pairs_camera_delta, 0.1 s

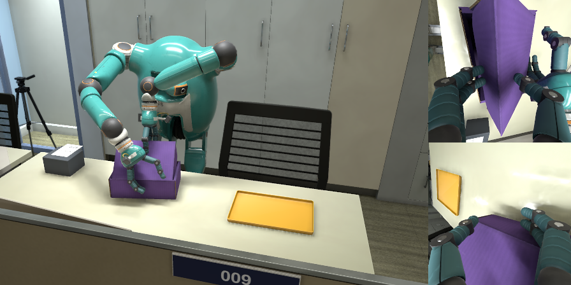R -224 142 1339, 56 82 13, -83 55 11, 74, tips 0 -46 146, 12 45 147, -12 45 147. L -247 23 1426, -4 98 17, -11 17 -98, 48, tips 0 33 144, 12 -34 146, -12 -32 146. Base. Camera 762, 2 -91 -41

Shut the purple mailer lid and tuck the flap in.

R: position x=+0 y=+0 z=+0 rotation rx=+0.0 ry=+0.1 rz=+0.0 grip=+1 thumb thumb_x=+0 thumb_y=+1 thumb_z=+0 index index_x=+0 index_y=+0 index_z=+0 middle middle_x=+0 middle_y=+0 middle_z=+0 | L: position x=-1 y=+3 z=+1 rotation rx=-0.9 ry=-0.1 rz=+0.2 grip=-5 thumb thumb_x=+0 thumb_y=-1 thumb_z=+0 index index_x=+0 index_y=+4 index_z=+0 middle middle_x=+0 middle_y=+2 middle_z=+0 | base forward=+0 left=+0 turn_left=+0.0
